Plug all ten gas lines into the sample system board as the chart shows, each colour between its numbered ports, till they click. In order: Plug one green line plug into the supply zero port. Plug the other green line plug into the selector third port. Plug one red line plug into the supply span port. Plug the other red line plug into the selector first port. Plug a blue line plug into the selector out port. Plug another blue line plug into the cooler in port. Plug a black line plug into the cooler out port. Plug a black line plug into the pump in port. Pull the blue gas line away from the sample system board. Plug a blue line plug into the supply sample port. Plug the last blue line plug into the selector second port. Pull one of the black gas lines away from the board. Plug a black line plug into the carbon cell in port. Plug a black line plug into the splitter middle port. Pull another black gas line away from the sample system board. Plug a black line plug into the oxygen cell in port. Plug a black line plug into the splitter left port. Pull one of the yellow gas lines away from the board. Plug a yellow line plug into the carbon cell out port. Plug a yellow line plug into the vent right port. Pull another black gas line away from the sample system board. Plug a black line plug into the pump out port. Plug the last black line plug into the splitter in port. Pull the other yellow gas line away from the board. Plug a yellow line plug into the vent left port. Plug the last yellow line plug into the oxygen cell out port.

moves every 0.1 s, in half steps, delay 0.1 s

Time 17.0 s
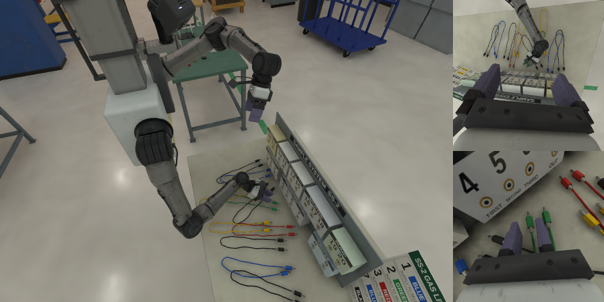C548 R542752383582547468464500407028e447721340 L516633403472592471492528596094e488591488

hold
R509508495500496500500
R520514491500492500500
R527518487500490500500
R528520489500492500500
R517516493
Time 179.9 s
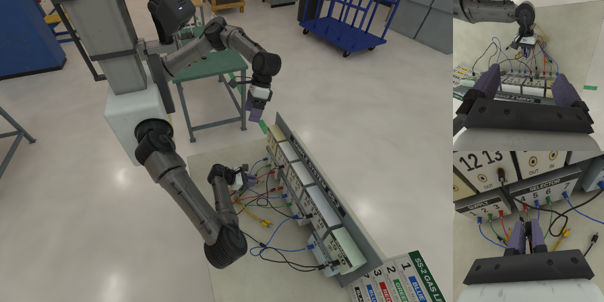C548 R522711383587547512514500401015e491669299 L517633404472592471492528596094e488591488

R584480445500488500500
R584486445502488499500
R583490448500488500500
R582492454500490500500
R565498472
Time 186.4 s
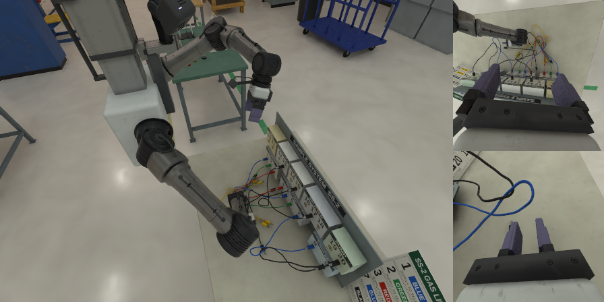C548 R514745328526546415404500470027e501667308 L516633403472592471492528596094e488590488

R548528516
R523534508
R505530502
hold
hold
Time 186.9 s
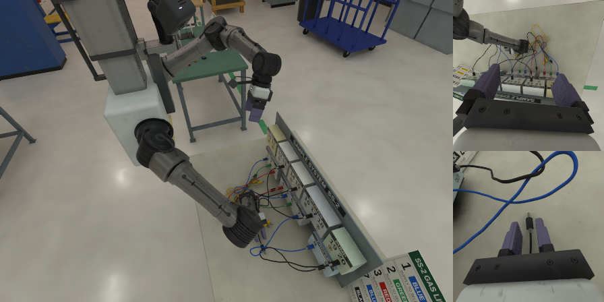C548 R524752331526546415404500470027e504671314 L517633403472592471492528596094e488590488

hold
R500500500
R502504496
R506510487
R508516477e501498497
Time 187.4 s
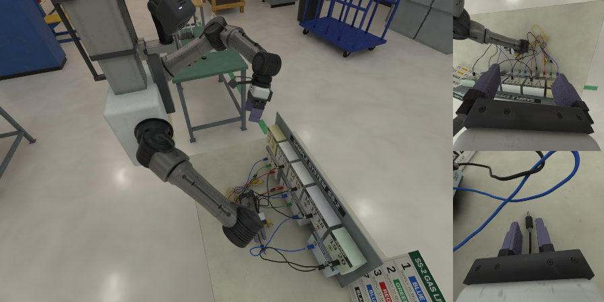C548 R525752331526547416405500470027e504671314 L517633403472592471492528596094e488590488

R509520472
R510518478
R505512488
R501506497
hold
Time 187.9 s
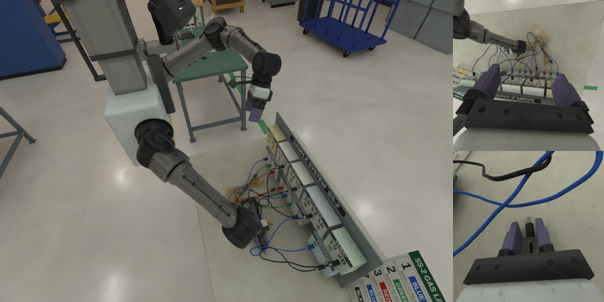C548 R527757325526546415405500470027e503672314 L517633403472592471492528596094e488591488

hold
R500500500500500500472
hold
hold
hold
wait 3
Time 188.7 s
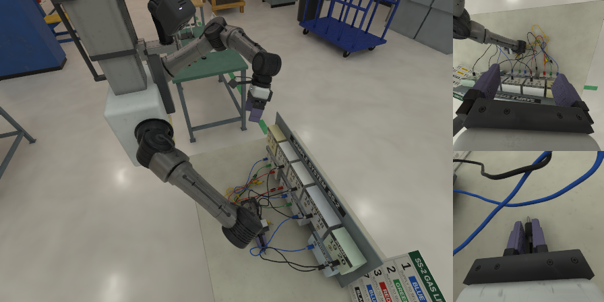C548 R527757325526547415405500470015e503672314 L517633403472592471492528596094e488591488

hold
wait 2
R495492512
R492482526
R490472535
R489462534
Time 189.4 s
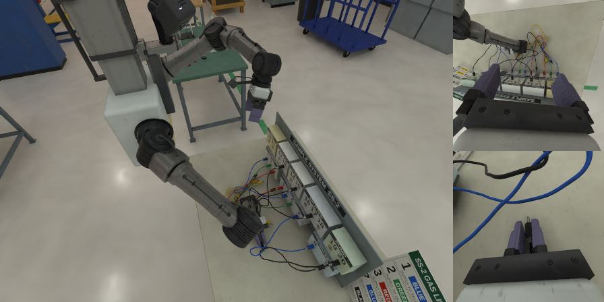C548 R525754329526547416405500470015e504672314 L517633403472592471492528596094e488591488

R494438522
R497418506
R492414502500502500500e501450469
R482428508500500500500e504460482
R469456522500486500500e514468501
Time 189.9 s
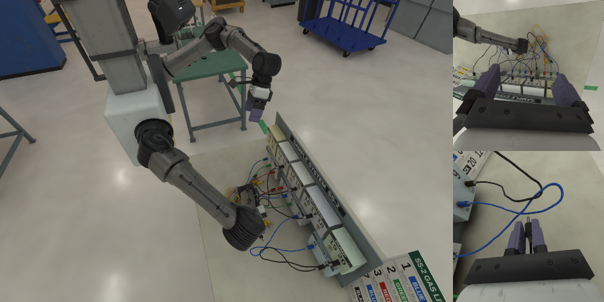C548 R523736333526547416405500470015e505664310 L517633403472592471492528596094e488591488

R461480529500474500500e525474520
R467476528498466501500e528470525
R481462523498464501500e528458521
R500450512500464500500e519446505
R515446505500464500500e496454477
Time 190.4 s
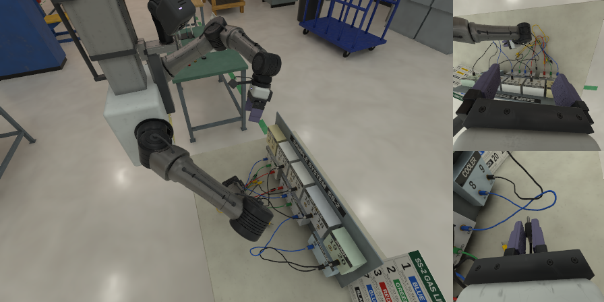C548 R516727340548547426416500446015e510655313 L517633404472592471492528596094e488591488

R521442504500464500500e474464450
R520442503500464500500e460470438
R523442503500462500500e451470434
R525444504499462498500e444472430
R532454505499464498500e441480437
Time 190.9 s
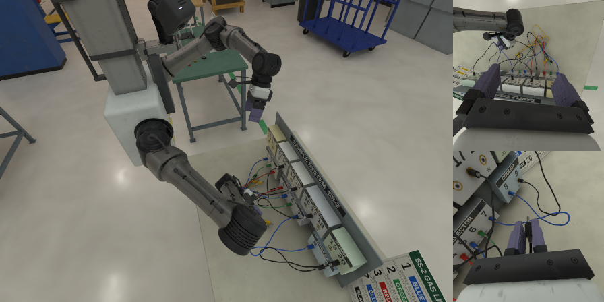C548 R522712341569548446439500421015e503644301 L517633403473592471492528596094e488590488

R540468505500464500500e440484442
R541470507500464500500e440484447
R534466508502464499500e434486448
R528464509502464499500e431488452
R528466509500464500500e436488460
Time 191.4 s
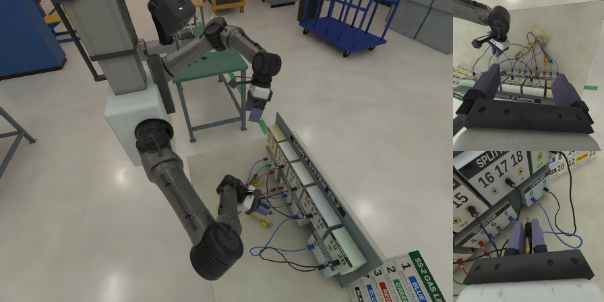C548 R531702342583547471467500406015e487640287 L517633403473592471492528596094e488591488

R543478510500464500500e443496468
R554492511502464499500e457500476
R561502509502462499500
R561504509500462500500
R561504509501462502500
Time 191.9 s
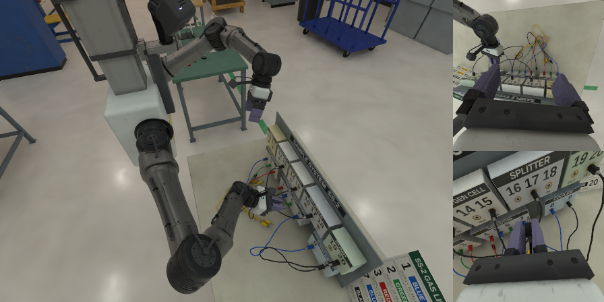C548 R544698345589546500500500400015e474638279 L517633404472592471492528596094e488591488

R558508509501464502500
R545526507501472502500
R532542507503480501500
R527540508503490501500
R527524508500496500500
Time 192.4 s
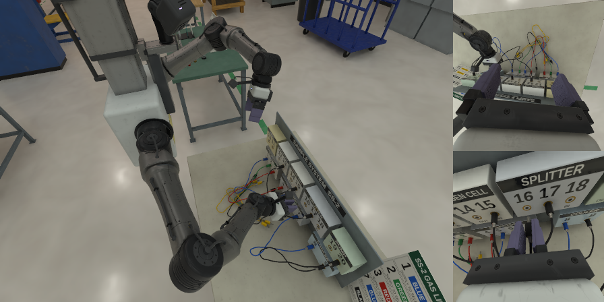C548 R556704347586547523525500403015e476638280 L517633403472592471492528596094e488591488

R517510506
hold
hold
hold
R502500499
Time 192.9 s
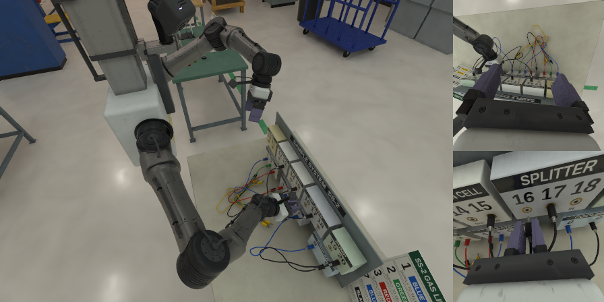C548 R559706348585547523526500404015e479639282 L516633403472592471492528596094e488591488

hold
hold
R515498505
R529498511
R534498511
R526500508
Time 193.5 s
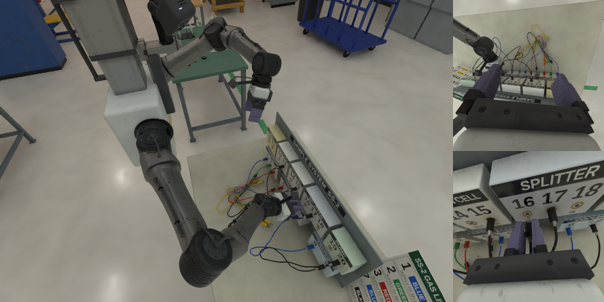C548 R562706349585547523526500403015e482639283 L516633403472592471492528596094e488591488

R522498506
R525496507
R525494507
R527492508
R527492508
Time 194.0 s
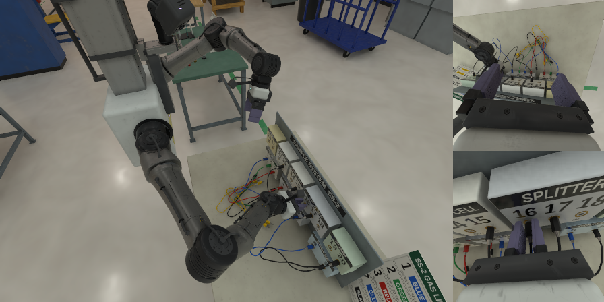C548 R566706350585548523526500404015e485639285 L516633403472591471492528596094e488591488

R523490508
R516492505
R510494501
R508496502
hold
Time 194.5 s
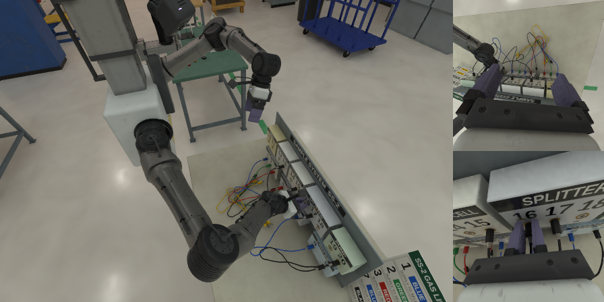C548 R567706350584548523526500403015e485639285 L516633403472592471492528596094e488591488

hold
R505498502501500497510
R502498499501500497507
hold
hold
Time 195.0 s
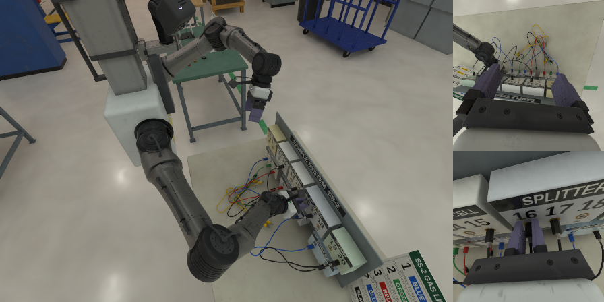C548 R566706350585548523526500404015e485639285 L517633404472592471492528596094e488591488

R500500500
R497498499
R490486499
R482474496
R465474506500494500500
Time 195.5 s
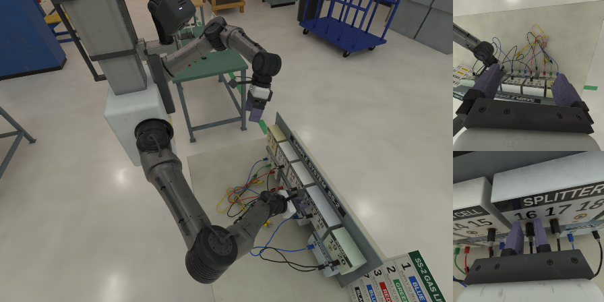C548 R565704350585547523526500403022e484639285 L517633404472592471492528596094e488591488

R446486522500488500492
R427506541500482500500
R414526556500478500500
R408536564500474500500e504512502
R406538565500474500500e514512508
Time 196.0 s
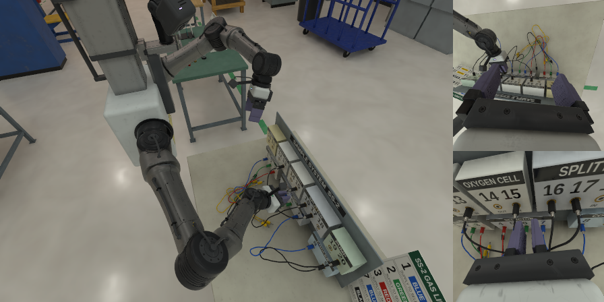C548 R548705359581547535540500408014e478639281 L517633403472592471492528596094e488591488

R408542561500474500500
R410550560500474500500
R412556559501474502500e521542520
R415560557501474502500
R415564557500474500500
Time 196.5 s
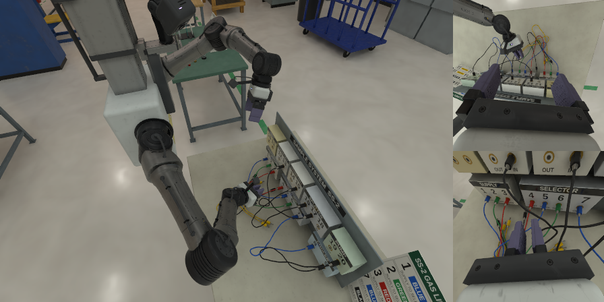C548 R524717376571547553560500420014e483646285 L517633403472592471492528596094e488590488

R417564556500474500500
R415564557500474500500
R416562555500474500500
R414562556501474502500e508570539
R418564554501474502500
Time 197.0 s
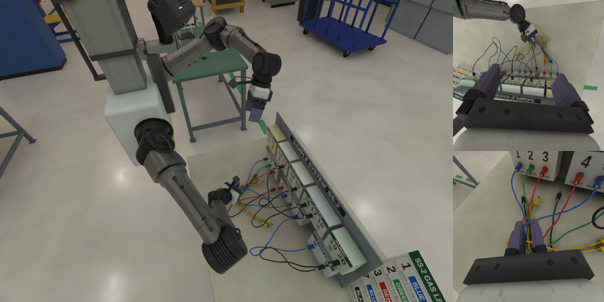C548 R502734391556547568577500436014e490662295 L517633403472592471492528596094e488590488

R423566551500476500500
R435564548500480500500
R462556535498488501500
R488542519
R503522505
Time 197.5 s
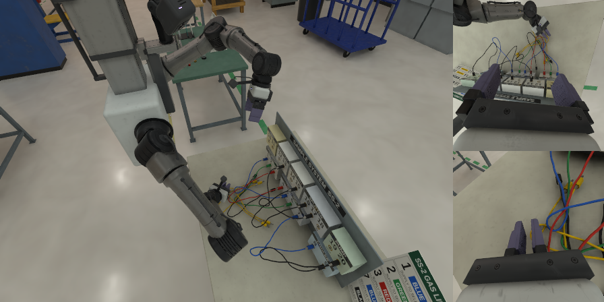C548 R487750403544547576587500450014e492679307 L516633404472592471492528596094e488590488

hold
hold
R500500500
hold
R503508505
R505516509
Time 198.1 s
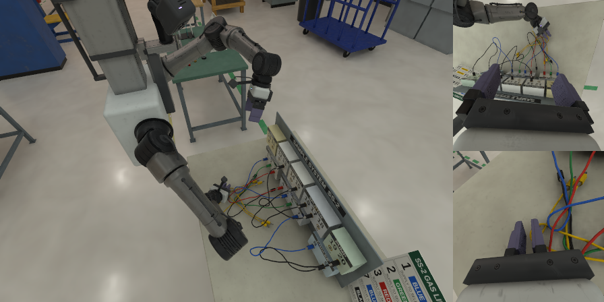C548 R487752404544547576587500450014e492681308 L517633403472592471492528596094e488590488

R508520514
R508520514
R505514509
R501508502
hold
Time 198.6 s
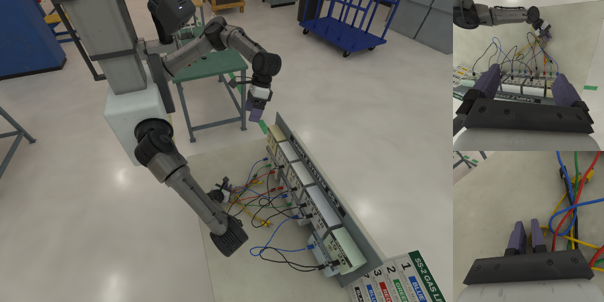C548 R489757407544547576587500450014e492684312 L517633404472592471492528596094e488590488

hold
R498500501500500500497
hold
R500500500
hold
R500500500500500500497
R500500500e506498503
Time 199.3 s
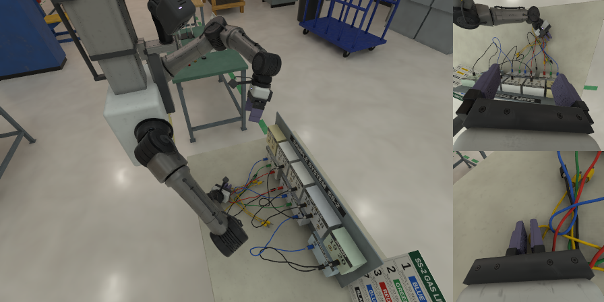C548 R489757407544547576587500450011e492684312 L517633403472592471492528596094e488590488

R500500500500500500497
hold
R498498501
R490492494
R476482486
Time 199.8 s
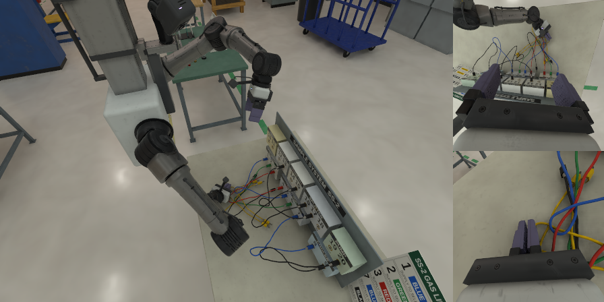C548 R489757407544547576587500450003e493684312 L517633403472592471492528596094e488590488

R454476471500500500508
R434472461
R423470454
R424470451e447492447
R429472444e449484446
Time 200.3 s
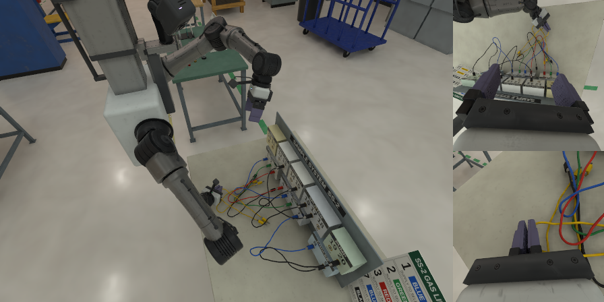C548 R475750399544547576587500450004e487682304 L517633403472592471492528596094e488591488

R434476436e446474441
R445478428e445462439
R454482418
R462484413
R468488412e458442450
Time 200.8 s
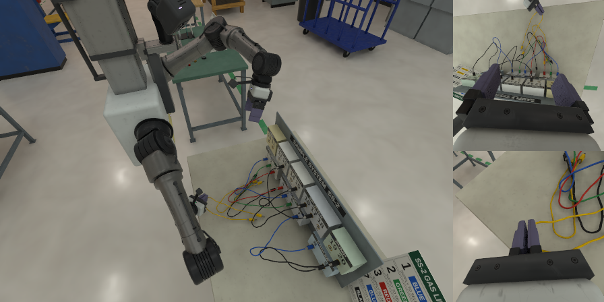C548 R459744381544547576587500450004e472674289 L516633403472592471492528596094e488590488

R468494412
R466502409
R468512412
R471522413e475478484
R470532416
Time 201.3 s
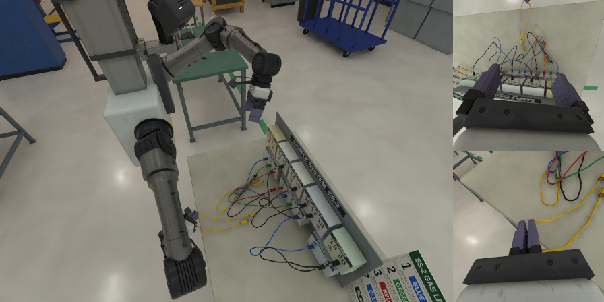C548 R450743358544547576587500450004e464661280 L517633403472592471492528596094e488591488

R469536414500500500500
R472536419
R473534424
R480526440
R486518460500500500518e487508498
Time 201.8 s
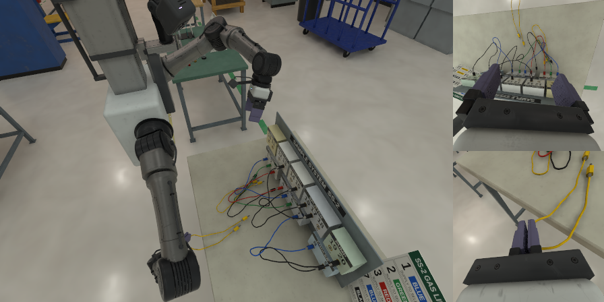C548 R442752336544547577587500450004e460662279 L517633403472592471492528596094e488590488

R494510481
hold
hold
hold
hold
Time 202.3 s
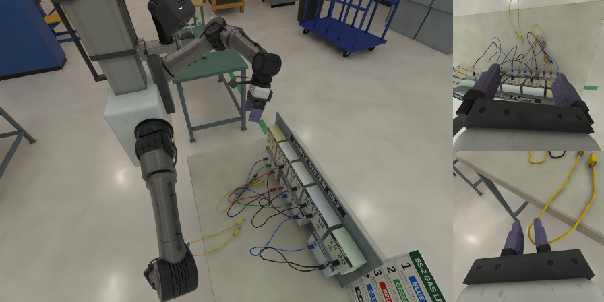C548 R440755330544547577587500450022e458663279 L517633404473592471492528596094e488591488

hold
hold
R500486500
R503470501500502500503
R516458505500506500500
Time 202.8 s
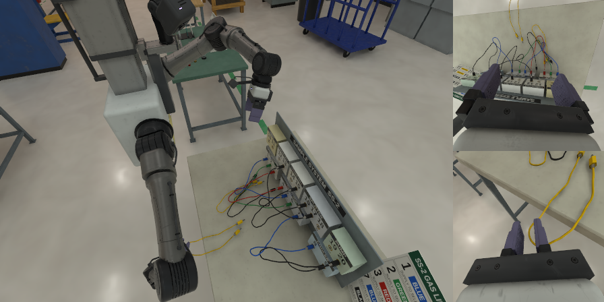C548 R440753331544547577587500450022e458662278 L517633404472592471492528596094e488591488

R536458514500512500500
R561474527500518500500
R585492537500524500500
R597502541500530500500
R600502542500530500500
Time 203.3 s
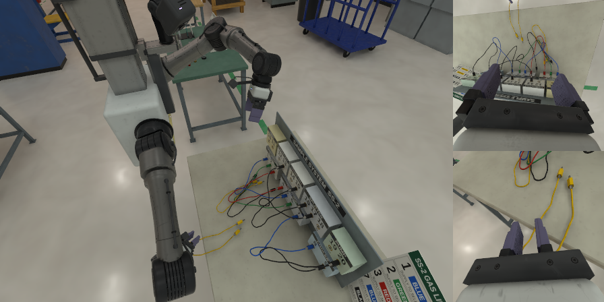C548 R455746336555547569578500437025e459654276 L517633403472592471492528596094e488591488

R600502542500530500500
R600502542499530498500
R600504542500530500500
R597504541500530500500
R591508538500528500500e528532521
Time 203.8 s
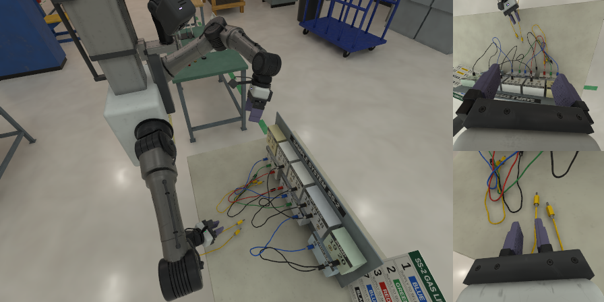C548 R482747347572547551558500418025e463658278 L517633403472592471492528596094e488591488

R579514533500522500500e530534524
R553522520499512498500
R525526511
R506520503500502500500
hold
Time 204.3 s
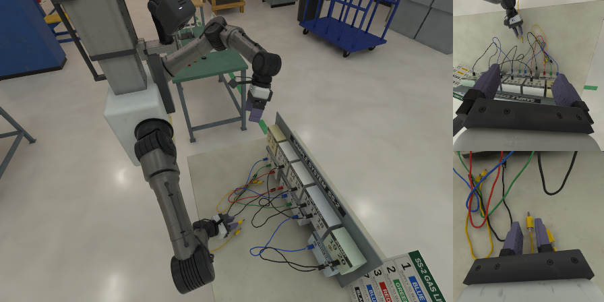C548 R496752353578547541546500411025e468666284 L517633403472592471492528596094e488590488

hold
hold
R507506505
R517514509
R526518513
R526518513
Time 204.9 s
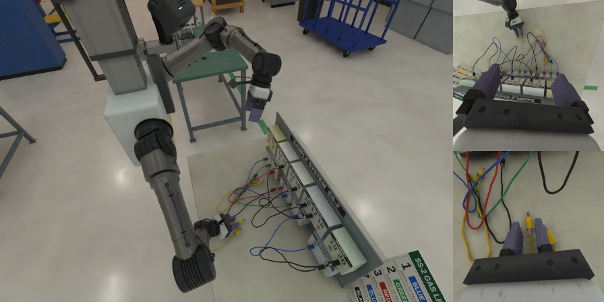C548 R498754354578547541546500411025e469668285 L517633403472592471492528596094e488590488

R517514509
R506510503
hold
hold
R498500501500500500475
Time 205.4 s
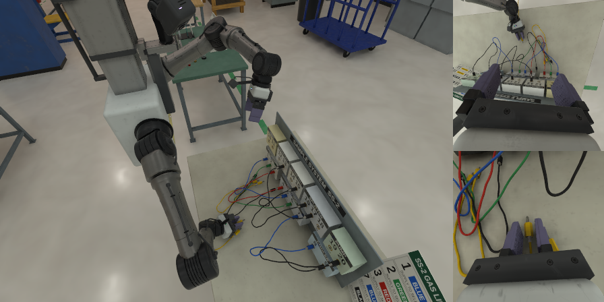C548 R502757356579547541546500411025e471671287 L517633403472592471492528596094e488590488

hold
hold
hold
hold
hold
R500496500
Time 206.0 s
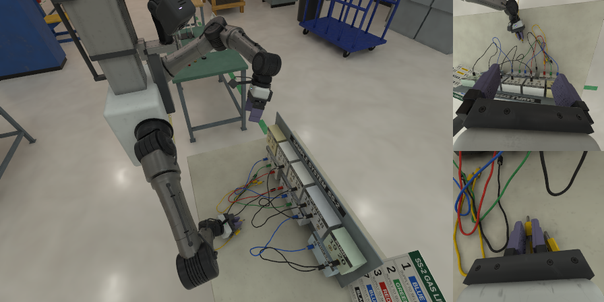C548 R502757356579547541546500411015e471671287 L517633403472592471492528596094e488590488

R499484498
R495466503
R489448525500502500500
R482438554500504500500
R479436576500506500500
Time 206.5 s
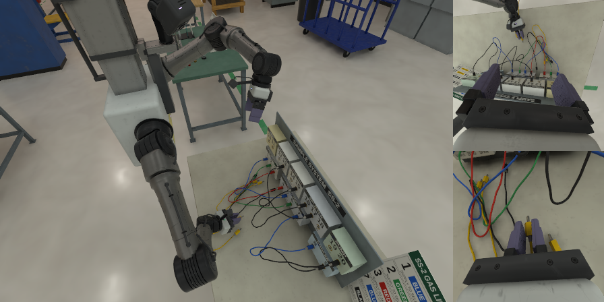C548 R500749359579547540545500411015e470668285 L517633403472592471492528596094e488590488

R477438589500508500500e519534526
R476440592500508500500
R477442593500506500500
R482442591500506500500
R495440588502506499500
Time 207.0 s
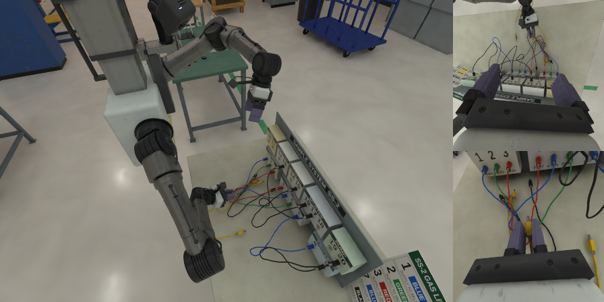C548 R494732383581547535539500408015e474677292 L517633403472592471492528596094e488591488

R523440577502506499500
R550446564500506500500e548522556
R572452546500506500500
R584458535500506500500
R589462528500508500500
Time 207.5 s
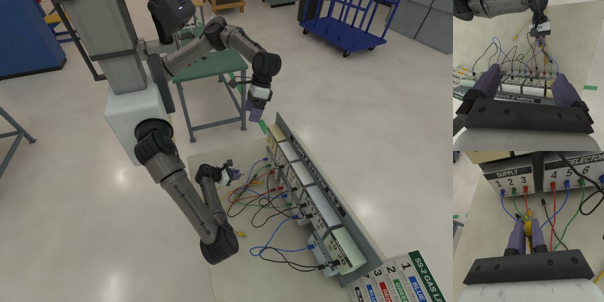C548 R506718399583547530534500406015e484686306 L517633404473592471492528596094e488590488

R588462526
R588462526502506499500
R590464525500506500500
R588466526500506500500
R583470524500506500500
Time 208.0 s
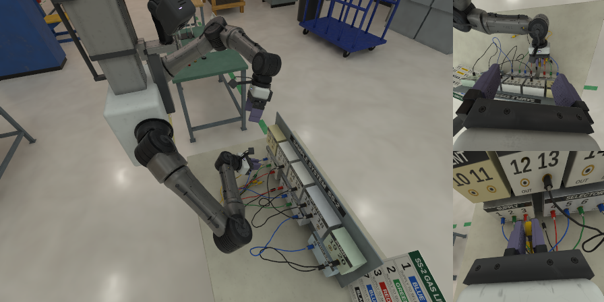C548 R529709406584547525528500404015e495681312 L517633403472592471492528596094e488590488

R564484519e529484523
R545498514e518488515
R522504506e507496508
Re501500502
hold
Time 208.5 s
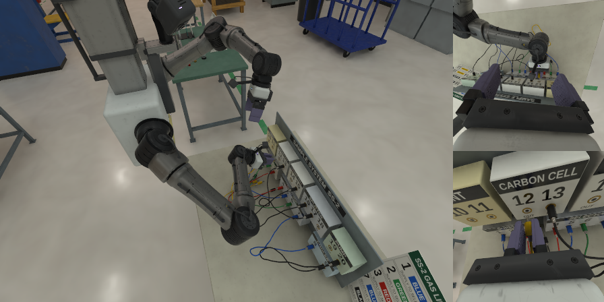C548 R542706409585547523526500404014e502678317 L517633403473592471492528596094e488590488

hold
R509502504499502503500
R517504506
R520504507499500503500
R516502505
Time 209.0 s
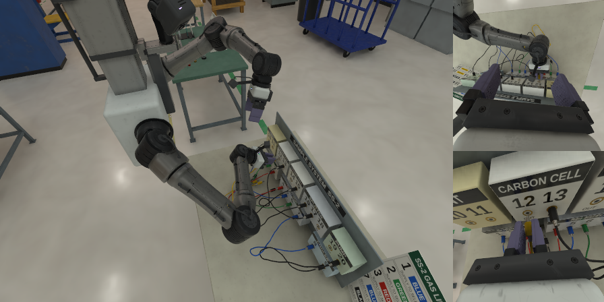C548 R544707410585549522526500403014e503678318 L517633404472592471492528596094e488591488

R516500505
R517498506
R522496506
R527492508
R529492507
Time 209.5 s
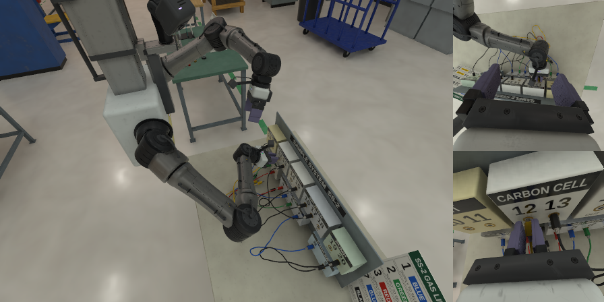C548 R548707411584550522526500403015e504677320 L516633403472592471492528596094e488591488

R532490507
R534492508
hold
R515496503
R508498502
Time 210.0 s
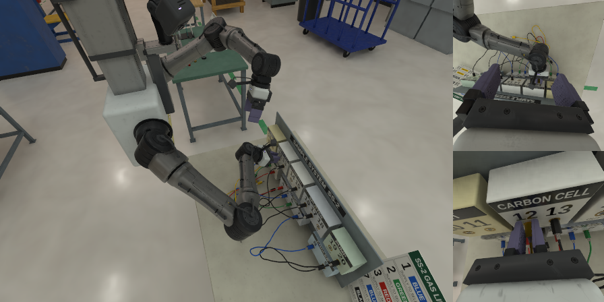C548 R550706412583551522526500403014e505676320 L516633403472591471492528596094e488591488

R507498501
hold
hold
R503500501501500497510
R500500500501500497507
hold
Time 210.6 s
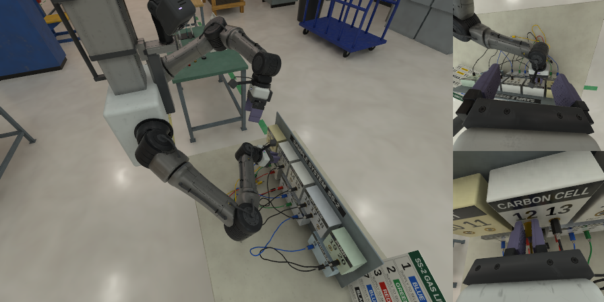C548 R550706412584550523526500403014e504677320 L516633403472592471492528596094e488591488

hold
hold
hold
hold
R497498499500500500506
R492486498
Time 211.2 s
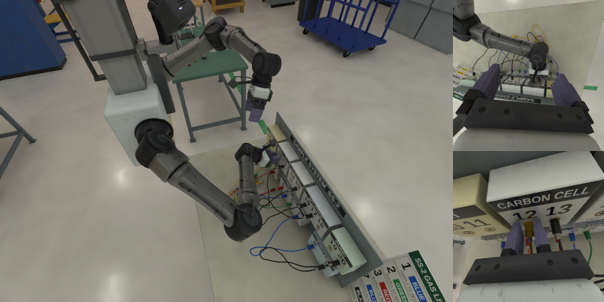C548 R550706412584549523526500403021e504677320 L517633403472592471492528596094e488591488

R484474493500502500500
R473472476500514500500
R462480457500526500500
R457496444500534500500
R457510437498536501500
